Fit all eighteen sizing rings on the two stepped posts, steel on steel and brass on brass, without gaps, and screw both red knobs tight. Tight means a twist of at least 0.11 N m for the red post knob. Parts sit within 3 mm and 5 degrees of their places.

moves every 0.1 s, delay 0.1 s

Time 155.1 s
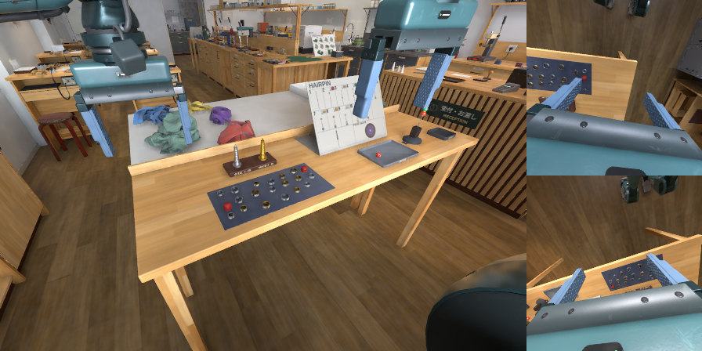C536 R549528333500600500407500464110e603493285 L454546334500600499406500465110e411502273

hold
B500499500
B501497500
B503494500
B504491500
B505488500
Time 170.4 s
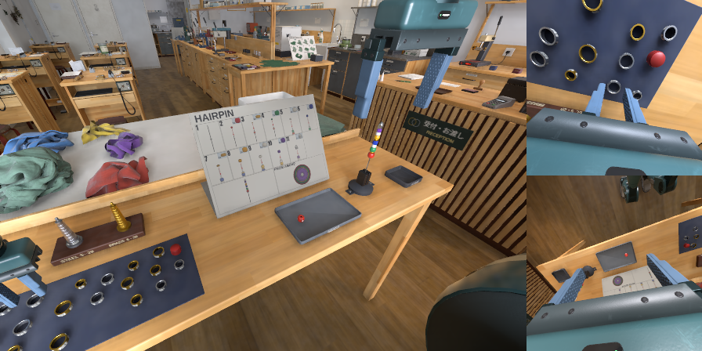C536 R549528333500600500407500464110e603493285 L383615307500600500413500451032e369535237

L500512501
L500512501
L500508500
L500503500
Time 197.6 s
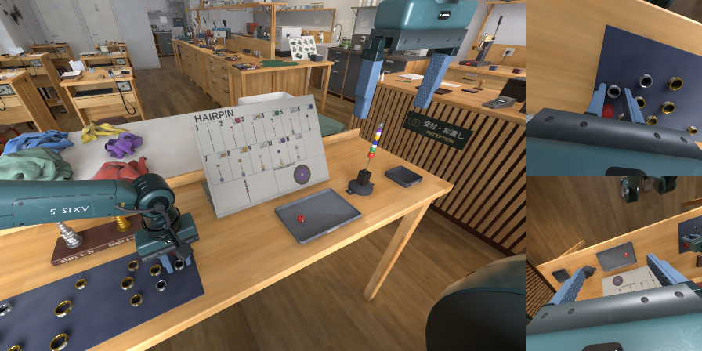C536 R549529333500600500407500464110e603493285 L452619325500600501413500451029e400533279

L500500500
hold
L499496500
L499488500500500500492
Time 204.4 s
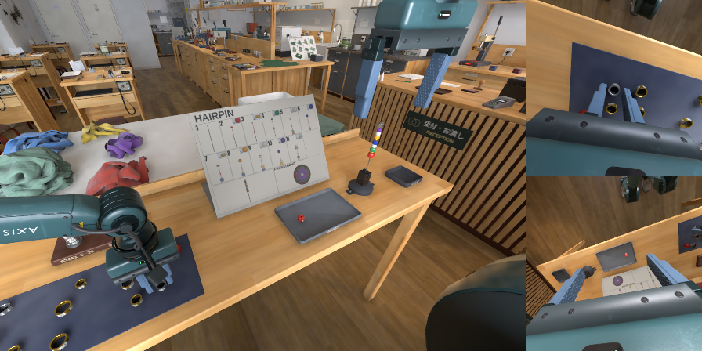C536 R549528333500600500407500464110e603493285 L446618313500600500413500451028e391532271

L500503500
hold
hold
hold
L500500500500500500486
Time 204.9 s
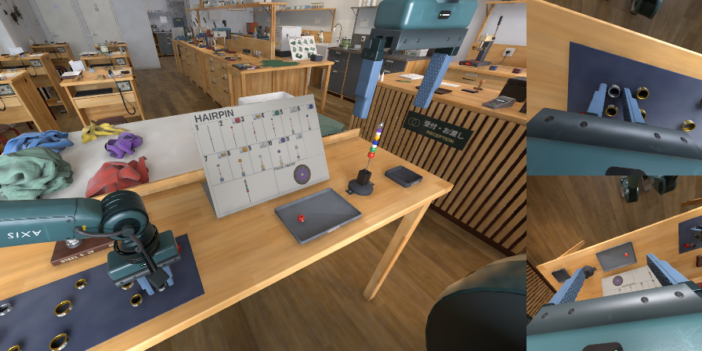C536 R549528333500600500407500464110e603493285 L446619313500600500413500451028e391533271

hold
hold
hold
L500496500
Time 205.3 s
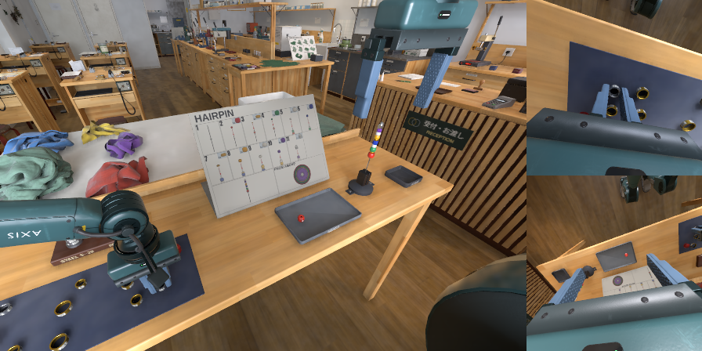C536 R549528333500600500407500464110e603493285 L445619313500600500413500451020e391533271

L499489500500500500491
L494480502
L485473505
L474471509e489486485
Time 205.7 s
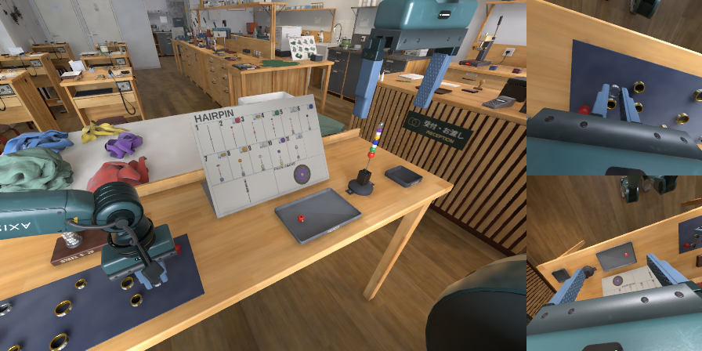C536 R549528333500600500407500464110e602493285 L444613314500600500413500451019e390531270

L462476513e488487483
L456480516e487492482
L453482516
L453482516
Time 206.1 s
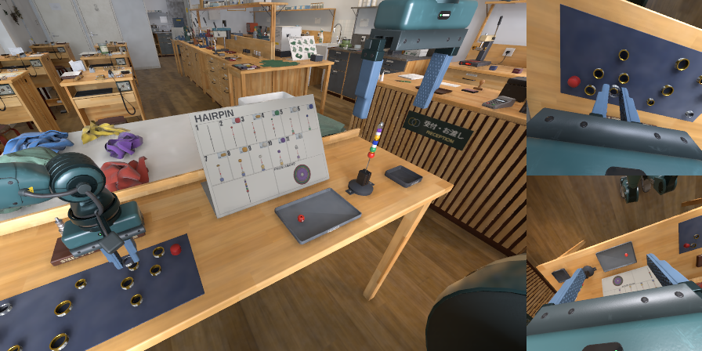C536 R549528333500600500407500464110e603493285 L428603320500600500413500451019e385526263

L453482516
L454482516
L454482516
L453483517
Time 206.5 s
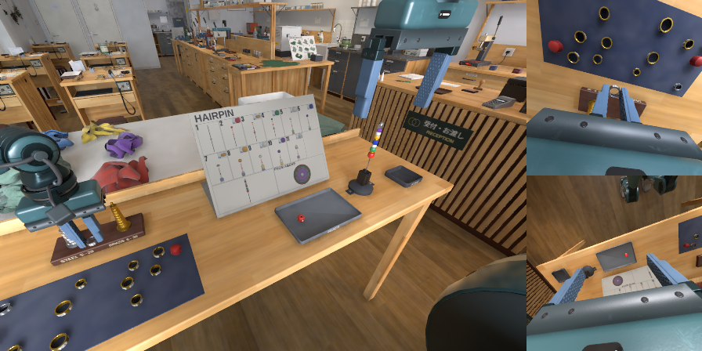C536 R549528333500600500407500464110e603493285 L409596327500600500413500451019e381526258

L453485519
L458490520
L463494521
L472498518
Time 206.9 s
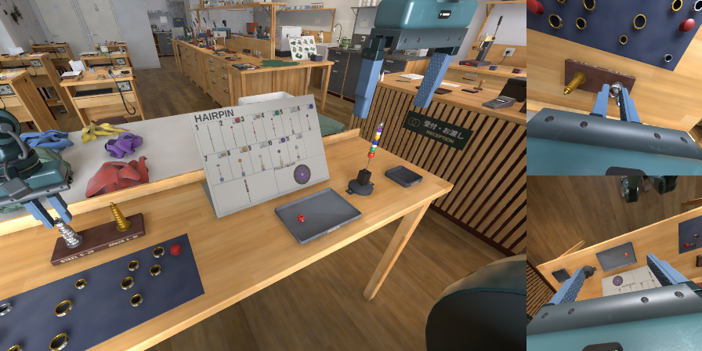C536 R549528333500600500407500464110e603493285 L390590335501600500413501451019e382527259

L481500514
L490500509
L496500504
hold
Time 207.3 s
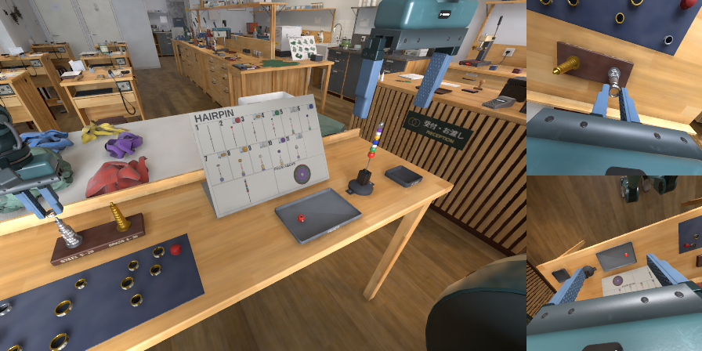C536 R549528333500600500407500464110e603493285 L383590340500600500413500451019e386529265

hold
L500506500
L501512500
L501519500
L500522500
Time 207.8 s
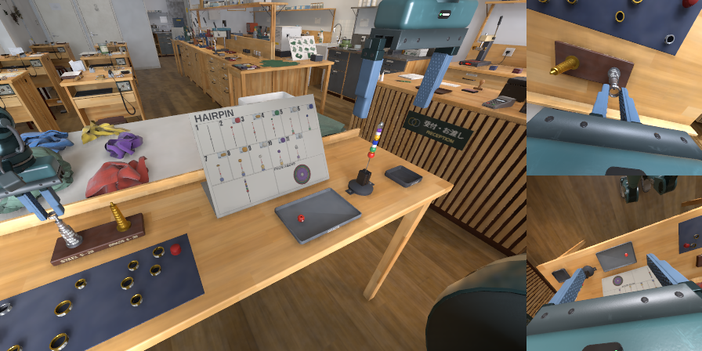C536 R549528333500600500407500464110e602493285 L383593340500600500413500451019e386530265

L499521500e501505503
L500515500e501502502
L500509500e500504502
L500507500
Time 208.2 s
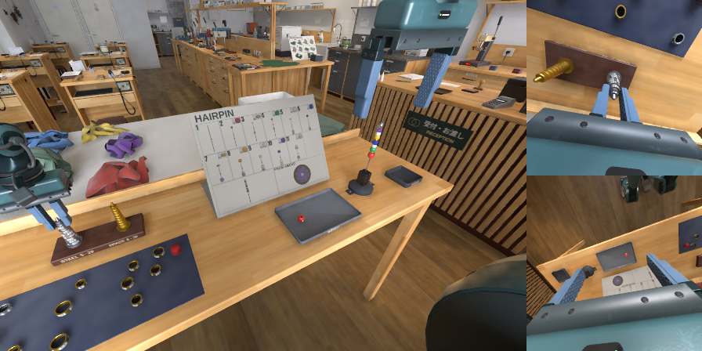C536 R549528333500600500407500464110e603493285 L383601340500600500413500451019e386533266

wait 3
L500500500500500500510
L500500500500500500508
hold
hold
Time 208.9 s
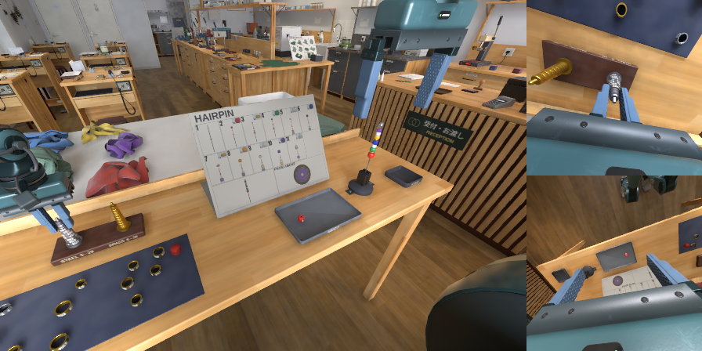C536 R549528333500600500407500464110e603493285 L383602340500600500413500451019e386534266

hold
hold
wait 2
L500497499
L501490499
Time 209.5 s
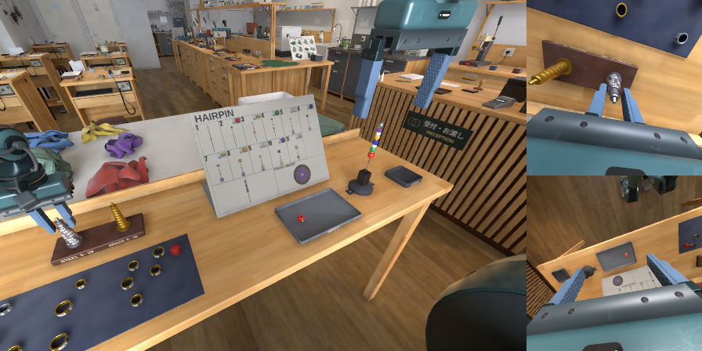C536 R549528333500600500407500464110e603493285 L383602340500600500413500451027e386534266

L504486493
L511487482
L514492469
L514499459
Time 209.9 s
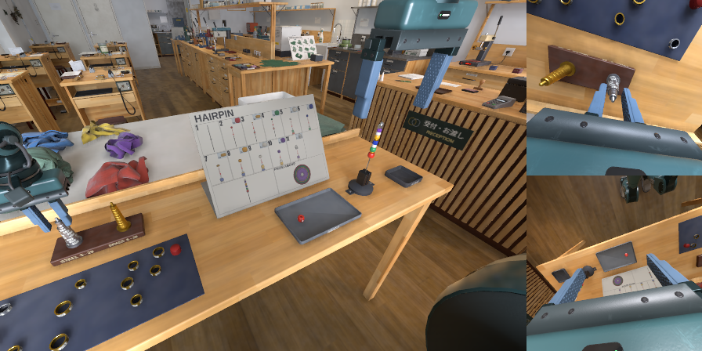C536 R549529333500600500407500464110e602493285 L385598337500600500413500451027e383531262

L503509455
L487518457
L475523460e483507464
L472524463e486508465
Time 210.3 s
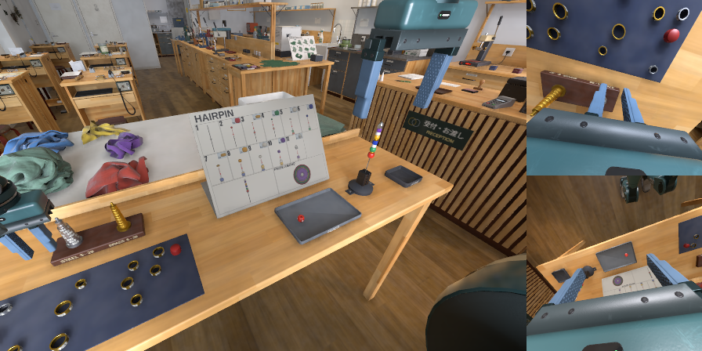C536 R549528333499600500407500464110e602493285 L386600319499600501413500451027e373530246

L473524466e489509469
L476523471
L482519480
L491516489
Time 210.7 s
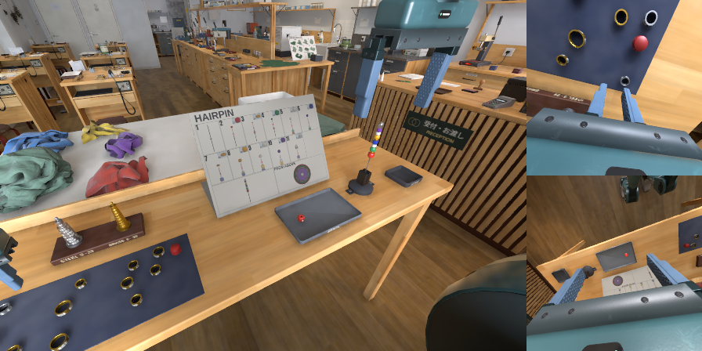C536 R549528333499600500407500464110e602493285 L374610305500600501413500451027e369533233

L497511495
L499506499
hold
L500500500
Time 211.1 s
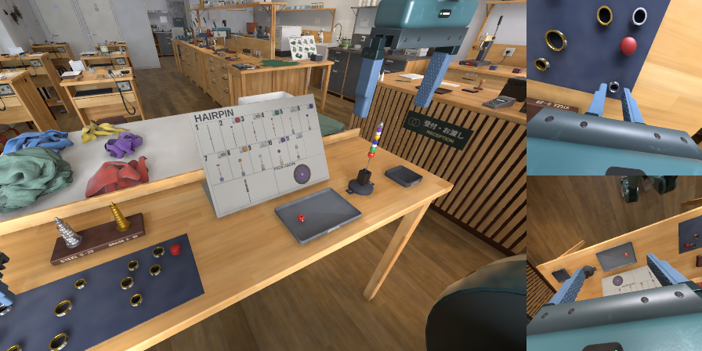C536 R549528333500600500407500464110e602493285 L372614302500600500413500451027e368535231

hold
L500503500
L500509500
L500511500
L500509500
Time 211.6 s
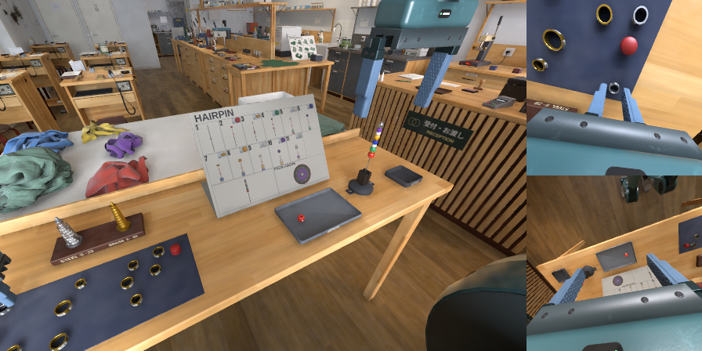C536 R549528333500600500407500464110e602493285 L372616302500600500413500451027e368536231

L500505500
hold
hold
hold
L500500500499500500486
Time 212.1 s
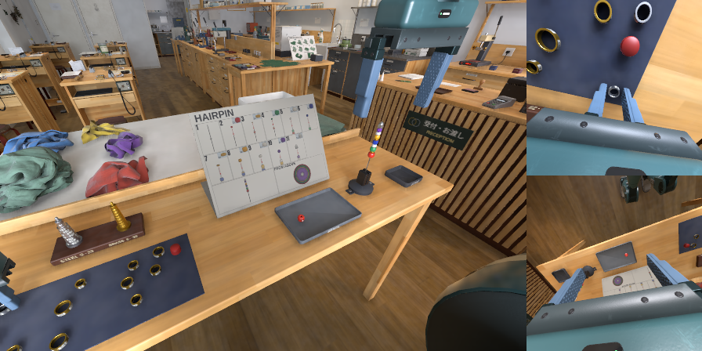C536 R549528333500600500407500464110e602493285 L372619302500600500413500451027e368537232

hold
hold
hold
hold
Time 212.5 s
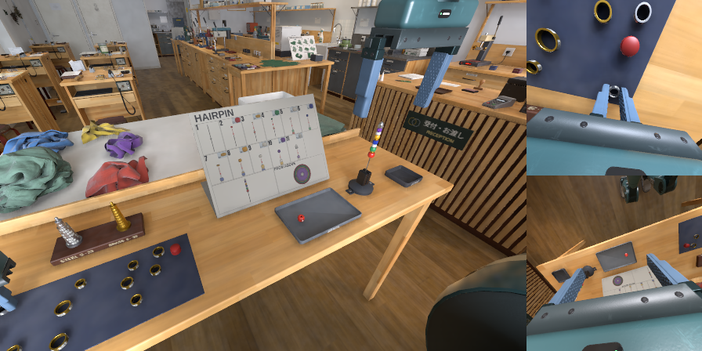C536 R549528333500600500407500464110e602493285 L372619302500600500413500451018e368537232

hold
L500496501500500500490
L500489501
L502480504
L505471509
L508467519
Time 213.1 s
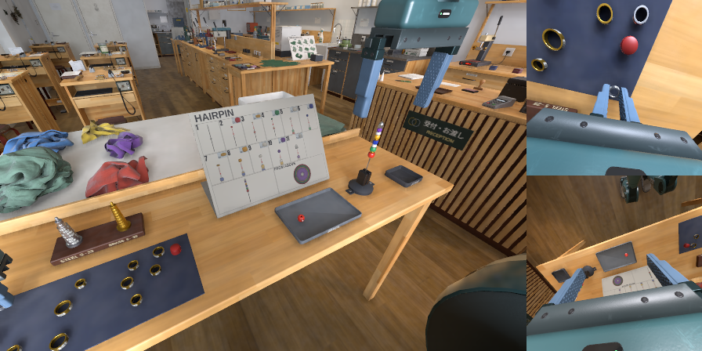C536 R549528333500600500407500464110e602493285 L372614303500600500413500451018e368536232

L512467528
L515469534e511486530
L516470537e514485532
L515472539501500500500e516488534
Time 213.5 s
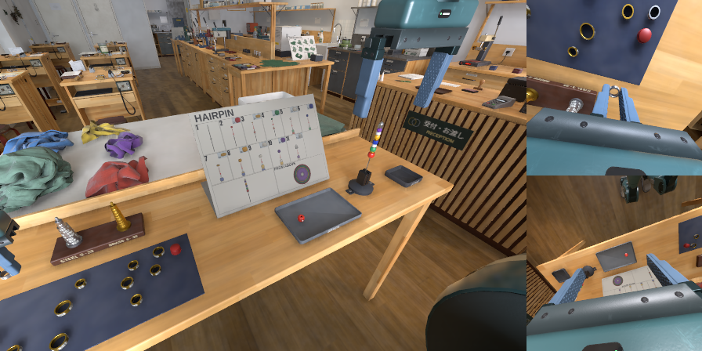C536 R549528333500600500407500464110e602493285 L377601313500600499413500451018e371531240

L513475540e519491536
L510482540e522494538
L506490538
L502497531
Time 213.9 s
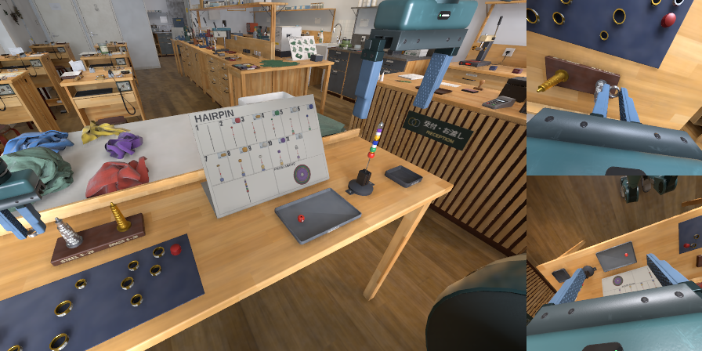C536 R549528333500600500407500464110e603493285 L383591330500600500413500451018e379527255

L500499522
L499500512
L499500505
hold
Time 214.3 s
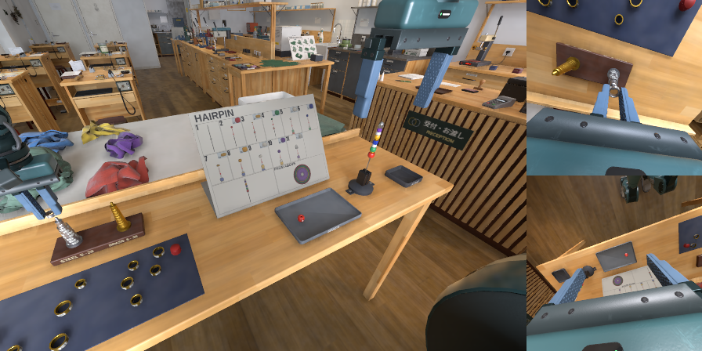C536 R549528333500600500407500464110e602493285 L383590340500600500413500451018e386528264

hold
L500500500
L500504500
L500512500
L500519500
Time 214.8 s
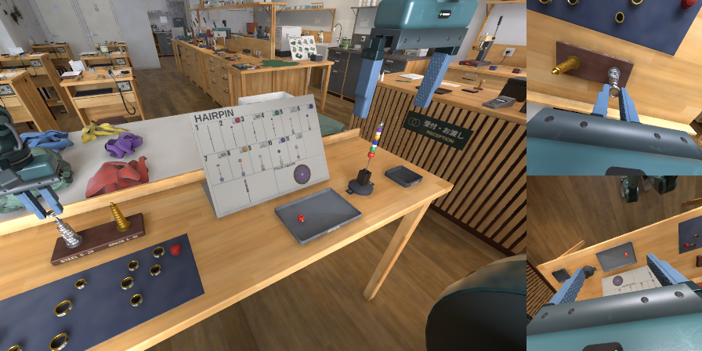C536 R549528333500600500407500464110e602493285 L383591340500600500413500451018e386528265

L500521500
L500518500
L500513500
L500507500
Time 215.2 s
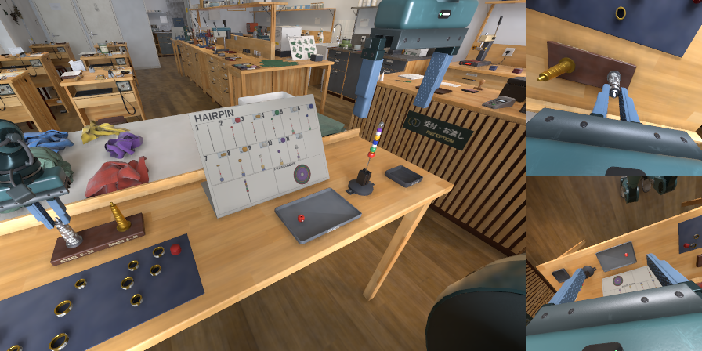C536 R549528333500600500407500464110e603493285 L383599340500600500413500451018e386532265

hold
hold
L500501500500500500510
L500501500500500500508
hold
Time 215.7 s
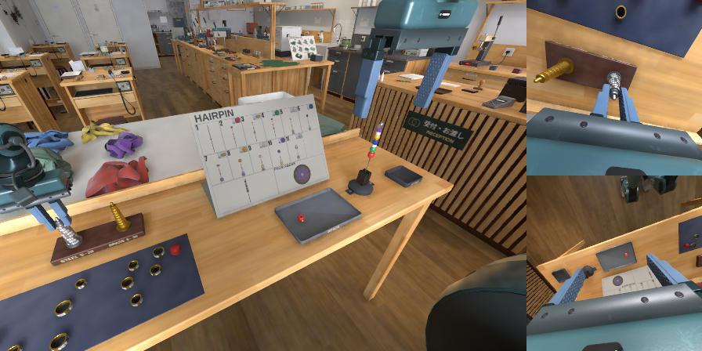C536 R549528333500600500407500464110e602493285 L383600340500600500413500451019e385533265

hold
hold
L501494499
L501487498
L506484489
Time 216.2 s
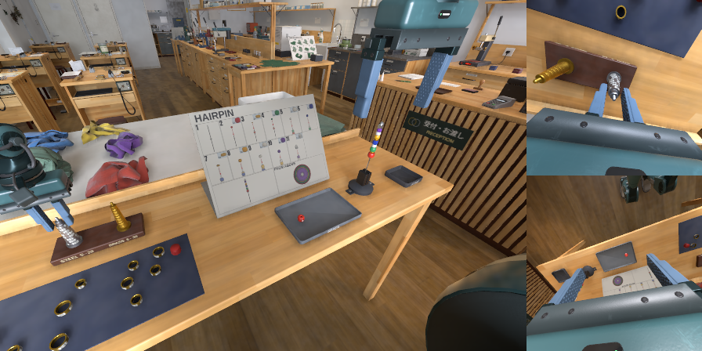C536 R549528333500600500407500464110e603493285 L383600340500600500413500451026e385533265

L514488476
L518495462
L517502451e477490460
L509510446
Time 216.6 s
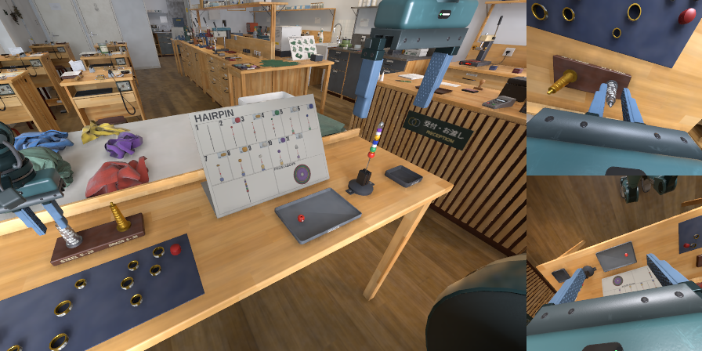C536 R549528333500600500407500464110e602493285 L388595331500600500413500451026e379528256

L500516444499500499500
L493519445
L491521444
L492521445
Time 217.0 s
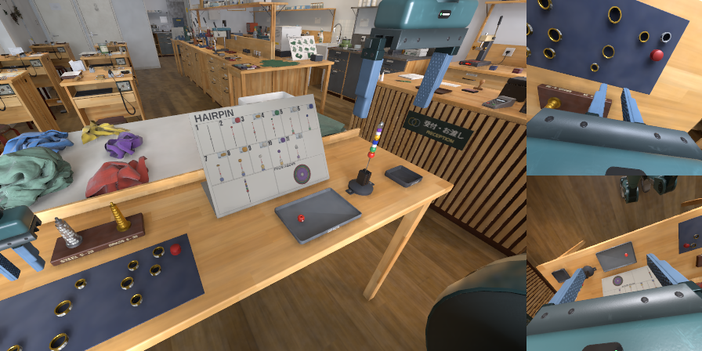C536 R549528333499600500407500464110e603493285 L389600308500600500413500451026e370529236

L492520445
L493519450
L494518457
L496517471
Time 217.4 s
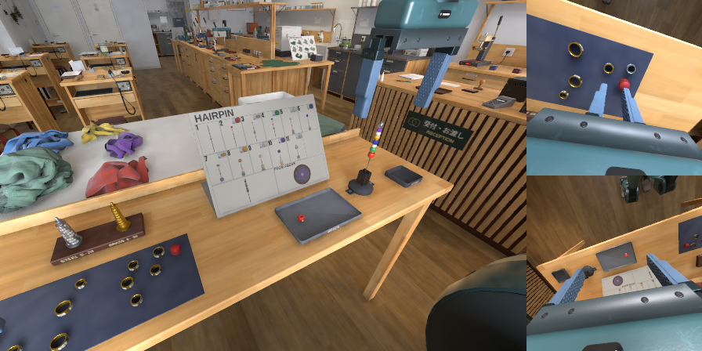C536 R549528333499600500407500464110e603493285 L385608286500600500413500451026e366536214

L497516485
L498512495
L499505498
hold
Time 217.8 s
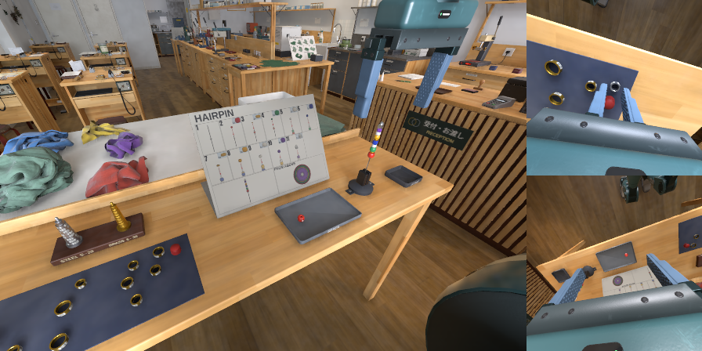C536 R549528333500600500407500464110e603493285 L384614277500600500413500451026e366539207

hold
L500506501
L500511501
L499512500
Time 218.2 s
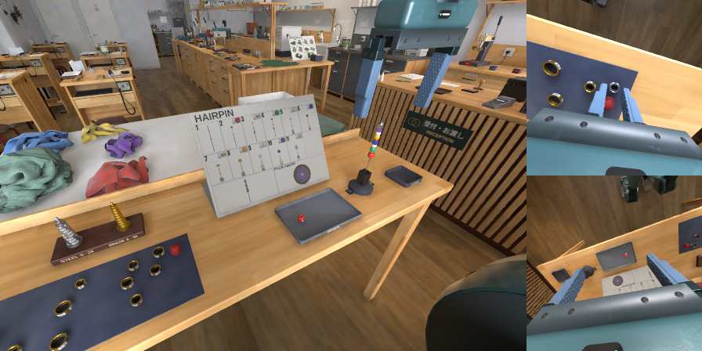C536 R549528333500600500407500464110e602493285 L383615277500600500413500451026e366539207

L499507500
L500504500
hold
hold
